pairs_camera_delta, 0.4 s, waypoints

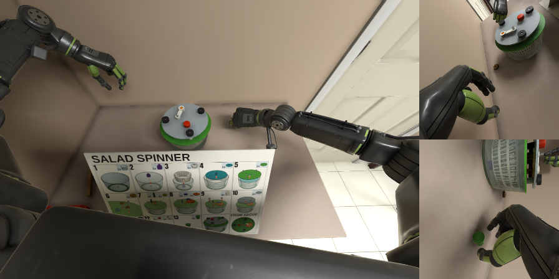R 131 -74 684, 3 -8 100, -100 -5 3, 25, tips 15 19 124, 15 75 125, 6 44 74, -10 40 66, -21 39 59. L -355 -201 574, 0 56 83, -97 18 -13, 27, tips 15 -26 125, 23 -68 125, 6 -68 126, -10 -41 66, -21 -39 59. Base. Head 9 56. Camera 561, 0 -56 -83

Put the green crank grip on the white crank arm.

R: position x=+0 y=+9 z=+12 rotation rx=+0.0 ry=+0.0 rz=+0.0 thumb thumb_x=+0 thumb_y=+1 thumb_z=-1 index index_x=+0 index_y=+0 index_z=+0 middle middle_x=+0 middle_y=+0 middle_z=+0 ring ring_x=+0 ring_y=+0 ring_z=+0 little little_x=+1 little_y=-1 little_z=+0 | L: position x=+0 y=+0 z=+0 grip=-1 thumb thumb_x=+0 thumb_y=+0 thumb_z=+0 index index_x=+0 index_y=+0 index_z=+0 middle middle_x=+0 middle_y=-1 middle_z=+0 ring ring_x=+0 ring_y=+0 ring_z=+0 little little_x=+0 little_y=+0 little_z=+0 | base forward=+0 left=+0 turn_left=+0.0
